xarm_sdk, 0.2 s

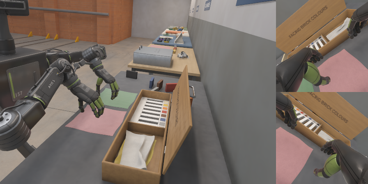R 408 32 937, -2 11 -99, 98 18 0, 64, tips 15 7 124, 21 86 125, 4 86 125, -12 87 121, -28 89 109. L 393 197 942, 1 -10 -99, -100 -2 -1, 64, tips 15 -7 124, 21 -86 125, 4 -86 125, -12 -87 122, -28 -89 109. Base. Camera 811 -605 1357, -27 88 -39, 94 32 7
right.set_servo_cartesian([408.5, 32.1, 937.3, 179.8, -6.5, 100.7])
right.set_gripper_position(565)
right.move_thumb(15.0, 7.3, 124.3)
right.move_index(21.2, 86.3, 125.4)
right.move_middle(4.2, 86.0, 125.2)
right.move_ring(-12.4, 86.5, 121.4)
right.move_little(-27.8, 88.7, 109.2)
left.set_servo_cartesian([393.0, 196.9, 941.6, -179.5, -5.9, -88.9])
left.set_gripper_position(568)
left.move_thumb(15.3, -7.2, 124.4)
left.move_index(21.0, -86.3, 125.4)
left.move_middle(3.9, -86.4, 125.1)
left.move_ring(-12.5, -86.7, 121.6)
left.move_little(-27.8, -89.4, 109.2)
base.move(0.0, 0.0, 0.0)

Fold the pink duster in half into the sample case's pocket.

right.set_servo_cartesian([405.8, 36.3, 938.4, 179.4, -6.2, 100.7])
right.set_gripper_position(569)
right.move_thumb(15.1, 7.6, 124.3)
right.move_index(21.2, 86.5, 125.4)
right.move_middle(4.1, 86.2, 125.3)
right.move_ring(-12.4, 86.7, 121.4)
right.move_little(-27.7, 88.1, 109.2)
left.set_servo_cartesian([389.3, 201.5, 941.8, -179.1, -6.1, -88.9])
left.set_gripper_position(571)
left.move_thumb(15.5, -7.5, 124.4)
left.move_index(20.9, -86.5, 125.4)
left.move_middle(4.0, -86.6, 125.2)
left.move_ring(-12.5, -86.9, 121.6)
left.move_little(-27.6, -88.9, 109.7)
base.move(-19.1, 30.7, 0.0)
